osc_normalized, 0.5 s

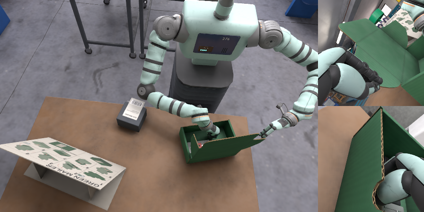R 412 28 14, 0 -5 -100, 22 97 -5, 0, tips 12 42 99, 21 38 104, 3 39 104. L 463 224 158, 35 -50 -79, -45 66 -61, 0, tips 10 -36 103, 19 -40 105, 3 -42 106. Base. Camera 867 -255 1023, -52 1 -86, -5 100 4

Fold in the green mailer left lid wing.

[0.006, -0.003, -0.003, 0.000, 0.000, 0.000, 1.00, -0.006, -0.001, 0.002, 0.000, 0.000, 0.000, 0.000, 0.000, 0.000, 0.392, -0.083, -0.106, -0.099, 0.204, -0.487, 1.00, 0.000, 0.000, 0.000, 0.000, 0.000, 0.000, 0.000, 0.000, 0.000, -0.002, 0.001, 0.003]
